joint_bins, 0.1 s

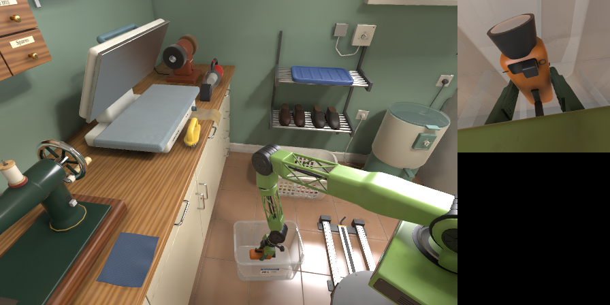R joints 2 99 103 -24 -39 -26, 661 42 84, 24 25 -94, -71 71 0, 55. Torso joints 530. Base. Camera 247 748 1473, 55 -57 -61, -72 -70 0

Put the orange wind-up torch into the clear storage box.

128 132 123 127 129 129 112 128 128 128 128
